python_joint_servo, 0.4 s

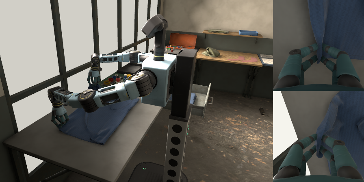R joints 84 30 -86 63 -102 81 43, 632 -214 870, 17 -3 -98, -97 16 -18, 0, tips 19 -8 132, 19 8 132, -19 7 133, -19 -9 133. L joints 67 25 -70 49 69 -86 22, 597 239 770, -4 0 -100, -100 -1 4, 0, tips 19 9 128, 19 -6 128, -19 -8 128, -19 8 128. Torso joints 637. Base. Camera -223 1137 1512, 31 -86 -40, -94 -35 3
right.servo_j([1.464, 0.526, -1.501, 1.100, -1.781, 1.409, 0.752])
right.gripper.move(0.000)
right.move_thumb(0.019, -0.008, 0.132)
right.move_index(0.019, 0.008, 0.132)
right.move_middle(-0.019, 0.007, 0.133)
right.move_ring(-0.019, -0.009, 0.133)
left.servo_j([1.174, 0.435, -1.216, 0.859, 1.201, -1.504, 0.392])
left.gripper.move(0.000)
left.move_thumb(0.019, 0.009, 0.128)
left.move_index(0.019, -0.006, 0.128)
left.move_middle(-0.019, -0.008, 0.128)
left.move_ring(-0.019, 0.008, 0.128)
torso.move(0.637)
base.move(0.000, 0.000, 0.000)

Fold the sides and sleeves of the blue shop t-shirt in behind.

right.servo_j([1.476, 0.607, -1.484, 1.222, -1.726, 1.482, 0.687])
right.move_thumb(0.019, 0.025, 0.110)
right.move_index(0.019, -0.036, 0.096)
right.move_middle(-0.019, -0.037, 0.095)
right.move_ring(-0.019, 0.034, 0.097)
left.servo_j([1.152, 0.537, -1.202, 1.056, 1.198, -1.524, 0.474])
left.move_thumb(0.019, -0.013, 0.115)
left.move_index(0.019, 0.025, 0.104)
left.move_middle(-0.019, 0.024, 0.104)
left.move_ring(-0.019, -0.025, 0.103)
